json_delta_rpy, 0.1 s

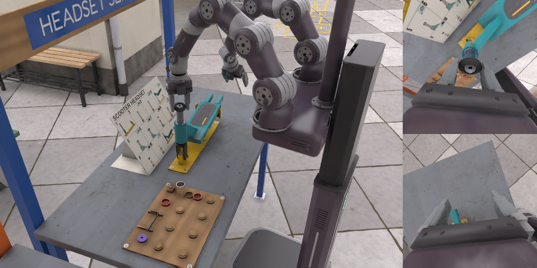R 449 -376 212, 2 -54 -84, -100 -2 -1, 94. L 474 97 289, 2 0 -100, -67 -74 -1, 51. Base. Camera -263 1145 1008, 43 -71 -55, -86 -51 -1

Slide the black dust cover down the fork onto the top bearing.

{"right": {"position": {"x": 0.6, "y": 0.0, "z": -0.3}}, "left": {"position": {"x": 0.5, "y": -0.1, "z": -11.9}, "grip": 0.42}}
